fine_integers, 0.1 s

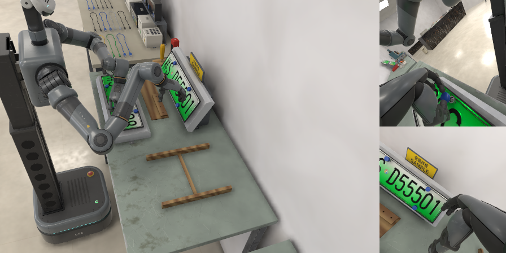R 560 -250 266, 1 9 -100, 100 1 1, 80, tips 17 -2 124, 28 95 125, 6 95 125, -17 95 121. L 326 -76 108, -2 -3 -100, 43 90 -4, 9, tips 17 -28 108, 25 -61 110, 6 -45 65, -13 -42 58. Base. Camera 129 -1348 1209, 33 65 -69, 92 -37 9
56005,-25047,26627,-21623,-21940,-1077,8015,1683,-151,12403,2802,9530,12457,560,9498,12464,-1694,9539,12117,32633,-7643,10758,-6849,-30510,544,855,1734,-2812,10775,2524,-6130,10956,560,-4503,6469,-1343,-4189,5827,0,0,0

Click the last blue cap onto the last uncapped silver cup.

56021,-25008,26630,-21625,-21941,-1076,7992,1681,-161,12363,2794,9545,12455,560,9509,12464,-1647,9526,12117,32024,-8153,10745,-6850,-30503,607,0,1805,-3117,10636,2523,-5695,10766,560,-4505,6460,-1322,-4112,5890,-1,0,1
